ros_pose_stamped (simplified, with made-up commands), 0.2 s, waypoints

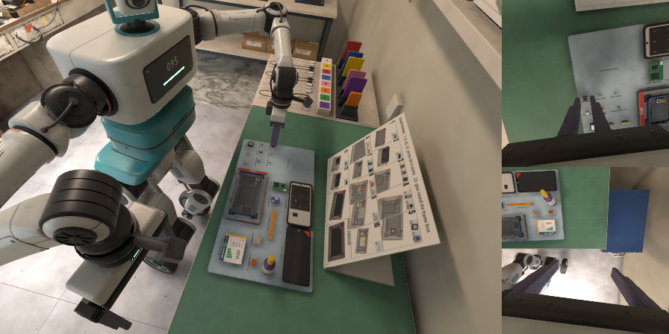R 338 -434 1014, 0 0 -100, 0 -100 0, 128. L 408 184 847, 0 0 -100, 19 -98 0, 23. Base. Camera 530 -505 1505, -18 62 -77, 93 35 6
right_pose: {position: {x: 0.3382, y: -0.4342, z: 1.0138}, orientation: {x: 1.000, y: 0.000, z: 0.000, w: 0.000}}
right_gripper: {position: 0.1280}
left_pose: {position: {x: 0.4083, y: 0.1842, z: 0.8471}, orientation: {x: -0.995, y: -0.095, z: -0.001, w: 0.001}}
left_gripper: {position: 0.0233}
base: {forward: 0.0000, left: 0.0000, turn_left: 0.000}

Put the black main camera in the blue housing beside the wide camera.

right_pose: {position: {x: 0.3375, y: -0.4341, z: 1.0131}, orientation: {x: 1.000, y: 0.000, z: 0.000, w: 0.000}}
left_pose: {position: {x: 0.4077, y: 0.1843, z: 0.8333}, orientation: {x: -0.995, y: -0.095, z: -0.002, w: 0.000}}
